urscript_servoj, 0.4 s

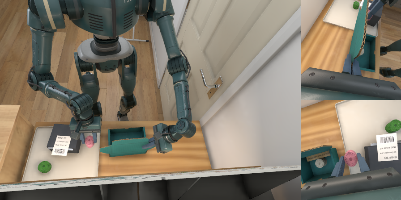R joints 19 21 -26 109 17 -102 46, 465 -193 113, 31 -5 -95, -27 -96 -4, 37. L joints 55 7 -41 46 75 -84 -83, 565 25 129, -14 -62 -77, -98 22 -1, 2. Torso joints 493. Base. Camera 763 -159 875, -46 32 -83, 36 92 16
servoj([0.3403, 0.3616, -0.4584, 1.9001, 0.2970, -1.7757, 0.8062]) # right
rq_move(170) # right
servoj([0.9546, 0.1279, -0.7090, 0.7981, 1.3122, -1.4725, -1.4458]) # left
rq_move(249) # left
set_torso([0.493])
set_base([0.000, 0.000, 0.0000])

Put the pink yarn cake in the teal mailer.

servoj([0.3839, 0.1511, -0.5813, 1.7954, 0.1588, -1.7962, 0.9613]) # right
rq_move(177) # right
rq_move(255) # left
set_base([0.000, 0.000, -0.0005])
